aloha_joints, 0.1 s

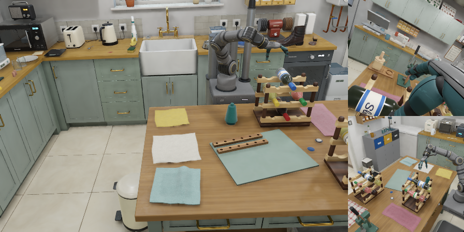R joints 45 36 84 66 16 82 -41, 427 193 391, -28 37 -89, 24 92 31, 81, tips 13 -10 103, 20 90 104, 5 90 105. Torso joints 579. Base. Camera 1898 -340 908, -86 -2 -51, 0 100 -4
[0.777, 0.634, 1.474, 1.147, 0.271, 1.424, -0.720, 1.00, 0.013, -0.010, 0.103, 0.020, 0.090, 0.104, 0.005, 0.090, 0.105, 0.579, 0.000, 0.000, 0.000]

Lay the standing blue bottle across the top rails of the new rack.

done
